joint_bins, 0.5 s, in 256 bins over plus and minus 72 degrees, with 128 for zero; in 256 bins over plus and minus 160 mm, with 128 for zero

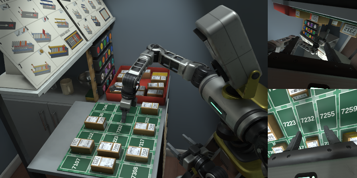R joints 107 61 -104 116 -92 85 80, 423 -263 86, 16 -7 -98, -42 -91 -1, 68. L joints 4 47 -58 142 23 -10 3, 244 -36 79, 33 -94 0, 94 33 0, 76. Torso joints 367. Base. Camera 546 568 783, -17 -82 -54, -97 23 -5

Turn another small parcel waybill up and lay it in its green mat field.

131 173 131 147 124 136 101 158 128 128 128 128 128 128 128 176 128 128 128 128
